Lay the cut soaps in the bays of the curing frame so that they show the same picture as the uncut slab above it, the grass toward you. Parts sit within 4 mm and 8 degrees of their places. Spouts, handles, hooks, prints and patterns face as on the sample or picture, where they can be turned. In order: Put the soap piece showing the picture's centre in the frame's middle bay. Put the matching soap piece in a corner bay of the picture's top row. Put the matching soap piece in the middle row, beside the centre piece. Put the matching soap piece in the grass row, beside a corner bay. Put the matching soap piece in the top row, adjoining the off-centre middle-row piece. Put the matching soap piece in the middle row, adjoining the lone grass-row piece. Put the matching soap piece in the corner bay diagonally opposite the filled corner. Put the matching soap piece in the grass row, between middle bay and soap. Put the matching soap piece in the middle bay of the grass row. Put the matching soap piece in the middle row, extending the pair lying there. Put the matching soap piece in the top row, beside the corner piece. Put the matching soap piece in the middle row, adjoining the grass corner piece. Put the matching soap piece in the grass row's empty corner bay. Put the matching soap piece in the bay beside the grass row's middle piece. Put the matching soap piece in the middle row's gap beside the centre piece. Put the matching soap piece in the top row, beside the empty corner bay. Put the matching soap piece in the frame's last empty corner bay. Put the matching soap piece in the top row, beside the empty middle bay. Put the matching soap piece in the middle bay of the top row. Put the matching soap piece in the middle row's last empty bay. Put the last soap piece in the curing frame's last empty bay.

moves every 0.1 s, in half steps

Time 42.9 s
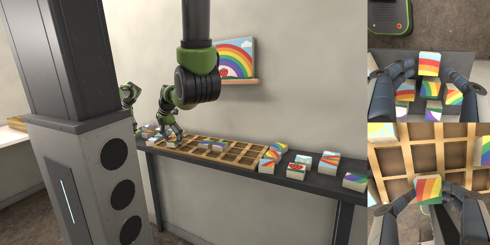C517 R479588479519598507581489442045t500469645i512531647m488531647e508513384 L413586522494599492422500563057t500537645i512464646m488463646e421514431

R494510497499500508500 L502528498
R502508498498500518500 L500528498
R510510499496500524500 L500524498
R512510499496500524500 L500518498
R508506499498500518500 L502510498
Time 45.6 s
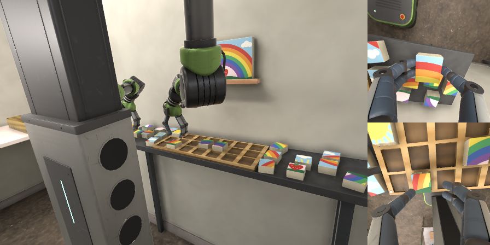C517 R485577475502600505582501443053t500464645i512535647m488535647e511514378 L421577520496600499411496545045t500531645i512469646m488469646e421514428

R581490440500494500500 L608488454527412487500
R590498433500494500500 L626496448530404479500
R594500431500494500500 L635498443531400471500
R596500429500494498500 L639500441531400463500
R596500429500494498500 L639500439524400454500
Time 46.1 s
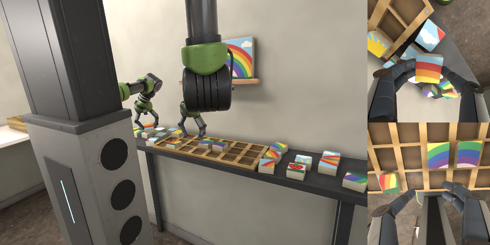C517 R505577461502600505585501447053t500464645i512535647m488535647e512514364 L449577509506597524404512476045t500531645i512469646m488469646e418514426

R596500429498494498500 L639500439517402446500
R596500431 L639500441507404445500
R594498431500494498500 L641500443493406448500
R596500429500494498500 L642500445480406456500
R596500429500494498500 L644498447471404465500
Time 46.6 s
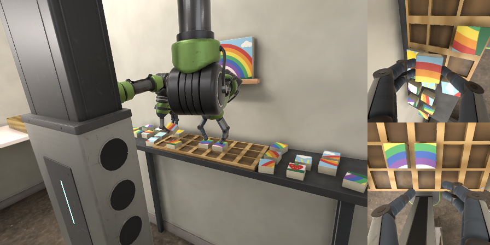C517 R526577446502600505587501451054t500464645i512535647m488535647e507513355 L479577498518592535453539421045t500531645i512469646m488469646e418514428

R596500429498494500500 L646498446465404473500
R596500431 L648496446466402479500
R596500431498494498500 L648498444468402483500
R596500431 L646498444474400484500
R596498429500494498500 L646498444480400484500
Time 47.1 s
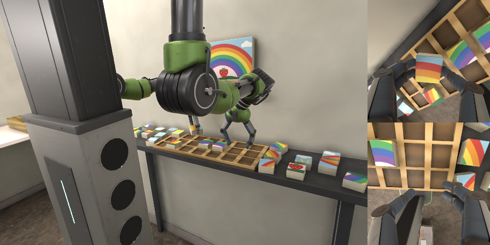C517 R547577431501600505589501454054t500464645i512535647m488535647e501513358 L511577486508597525525522406045t500531645i512469646m488469646e430513439

R594498431500494498500 L644498445488398483500
R586500436498494498500 L636500447492404483500
R575504445498496498500 L622502453496416482500
R558512458498496498500 L599510463499436484500
R540522472 L572522473501458488500
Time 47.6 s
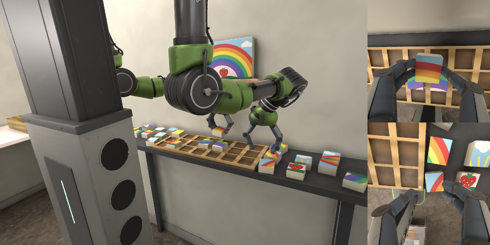C517 R564578419501600506591501458054t500464645i512535647m488535647e504514365 L537578476502597524577514438045t500531645i512469646m488469646e442511441

R523528484 L545532484501476492500
R507530491 L523536492
R500524496 L506528497
L500516500
R498504500 L498504500500500498500
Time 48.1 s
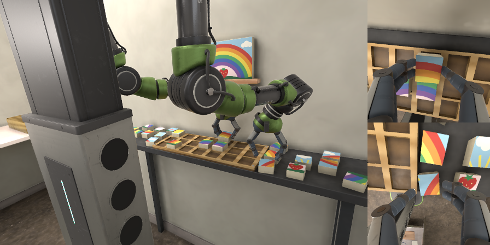C517 R566583417502600505591501458054t500464645i512535647m488535647e506514366 L541584474503597524582512444045t500531645i512469646m488469646e446510441

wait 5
R496498500 L496498500
hold
hold
L498498500
hold
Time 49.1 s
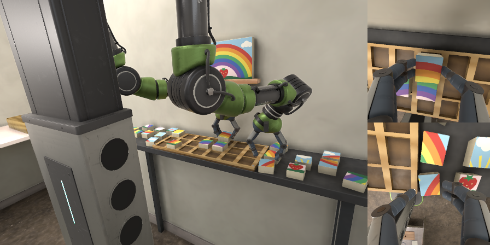C517 R566583417502600505591500458054t500464645i512535647m488535647e506514366 L541584475503597524582511444045t500531645i512469646m488469646e445510441

hold
R500514500t500498501i500502500m500502500 L498512500
R500528498 L500524500
R500538498t500498500 L499526494
R500534498 L501518490498500500500
R498528500 L499510492490500499500
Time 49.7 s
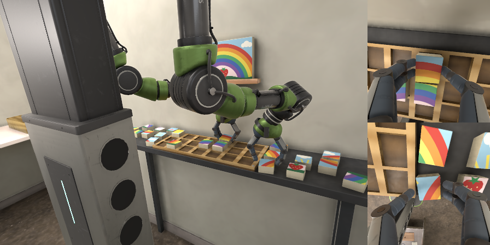C517 R566589417502600505591500458057t500462646i512536647m488536647e507514367 L541588474503597524582511444045t500531645i512469646m488469646e447510441

R498518498 L498508500482500498500
R496510498 L495510507476500496500
L495510509475500494500
L495506507482500496500
R498500498 L496502502
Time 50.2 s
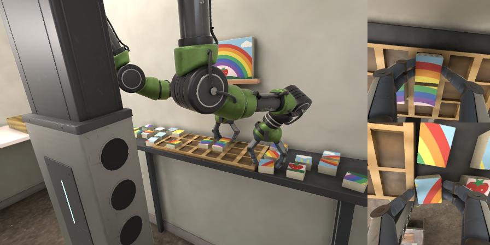C517 R566591417502600505591501458057t500462645i512536647m488536647e508514367 L541590475506599509582501443045t500531645i512469646m488469646e449509445

hold
hold
Rt500504501i500495500m500496500 Lt500491498i500509498m500509498
Rt500505501m500495500 Lt500497500i500503500m500503500
Rt500505500i500495500m500495500 Lt500501500i500499500m500499500
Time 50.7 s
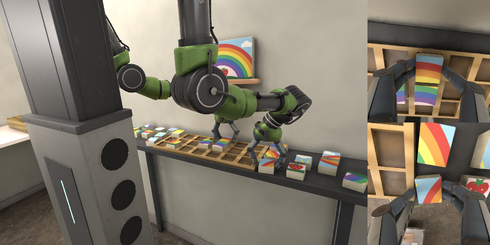C517 R566591417501600505591501458053t500463646i512533647m488533647e508514367 L541590475506599508582500443046t500532645i512469646m488469646e449509445

Rt500505500i500494500m500494500 Lt500502500i500497500m500497500
Rt500506500i500494500m500494500 Lt500502500i500496500m500496500
Ri500494500m500494500 Lt500503500i500495500m500495500
Rt500503499i500498499m500498499 Lt500505500
Rt500508498i500495498m500495498 Li500497500m500497500
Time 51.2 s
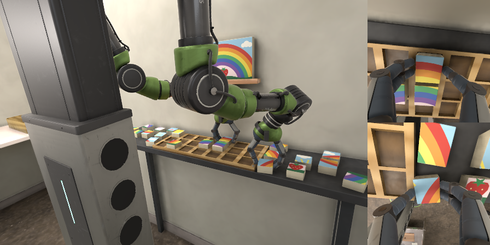C517 R566591417501600505591501458047t500465646i512529647m488529647e508514367 L541591475506600508582500443056t500537645i512464646m488464646e449509445

Rt500513496i500491497m500491497
Rt500515497i500490498m500490498
R498498500i500490498m500490498 L498496500
R498486500 L498484500
R498470500 L498470500
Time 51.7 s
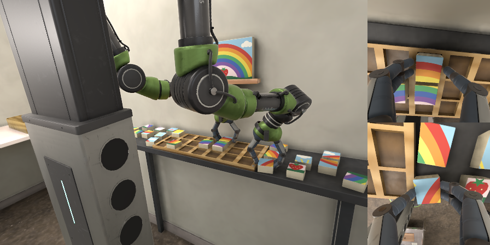C517 R566590417502600505591501458045t500467645i512529647m488529647e508514367 L541589475506599508582500443059t500538645i512463646m488463646e449509445

R496450500 L494452501502502500500
R492440503 L486442505502506498500
R483442514502502500500 L467444515504516498500
R472452525 L448454527506524499500
R454470542502504498500 L419472542508536503500
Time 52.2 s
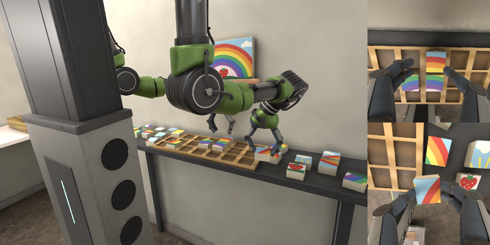C517 R563579420502600506590501457045t500467645i512529647m488529647e505514365 L536579478508599510576501435059t500538645i512463646m488463646e443511444

R439484556500504496500 L400486551511546505500
R424494569499506494500 L381496561511552507500
R417496578 L372498566513552509500
R411498580502506496500 L366498571515552509500
R411498582504506496500 L364500569517554510500
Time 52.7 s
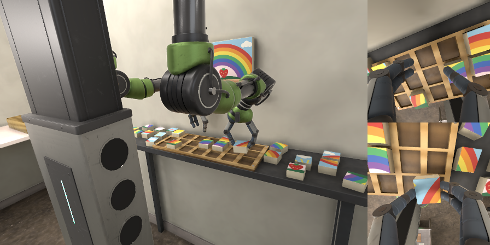C517 R547578436506600505588497454045t500467645i512529647m488529647e503513360 L510578492508598517546511412059t500538645i512463646m488463646e433513442

R411500582504506496500 L364500569517554510500
R411498582504504496500 L366500569519552512500
R411498584504504496500 L366502569521552514500
R411498584504506496500 L366500571526552516500
R411500584504506496500 L364500571526552520500
